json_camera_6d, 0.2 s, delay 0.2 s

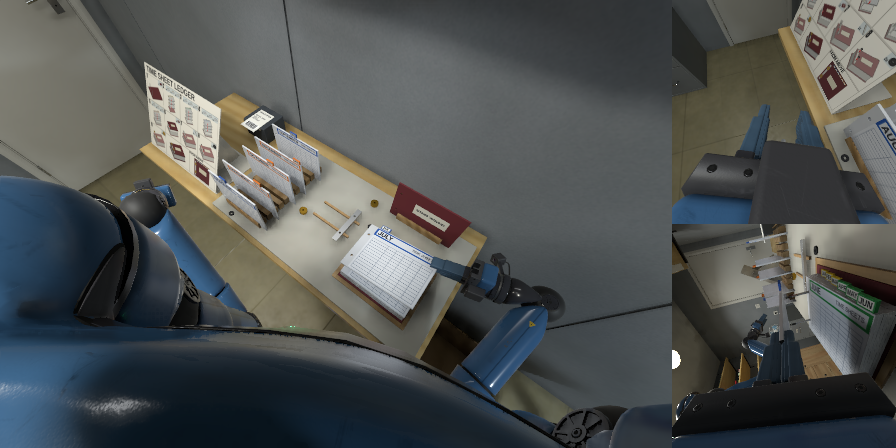R 249 101 628, -87 -32 38, 14 59 80, 4. L -484 -83 672, -51 -26 82, 85 -31 42, 36. Base. Head 17 60. Camera 741, 0 -50 -86
{"right": {"position": [0.249, 0.101, 0.628], "rotation": [0.477, -0.744, 0.468, 0.138, 0.590, 0.796], "gripper": 0.004}, "left": {"position": [-0.484, -0.083, 0.672], "rotation": [-0.140, -0.915, -0.379, 0.852, -0.307, 0.425], "gripper": 0.036}, "base": [0.000, 0.000, 0.000], "head": [0.291, 1.041]}

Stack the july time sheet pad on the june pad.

{"right": {"position": [0.249, 0.107, 0.637], "rotation": [0.478, -0.742, 0.469, 0.134, 0.590, 0.796], "gripper": 0.000}, "left": {"position": [-0.484, -0.083, 0.672], "rotation": [-0.140, -0.915, -0.379, 0.852, -0.307, 0.425], "gripper": 0.036}, "base": [0.000, 0.000, 0.000], "head": [0.290, 1.041]}
